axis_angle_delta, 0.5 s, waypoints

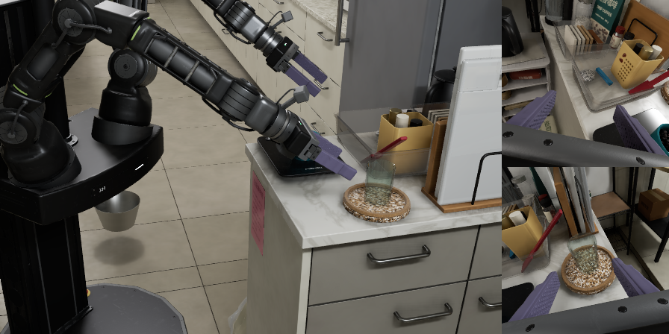R 722 45 1041, 63 54 -56, 65 -76 0, 84. L 513 384 1065, 78 20 -59, 25 -97 0, 92. Camera 1137 -1082 1636, -43 78 -46, 87 50 2

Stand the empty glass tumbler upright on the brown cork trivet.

done
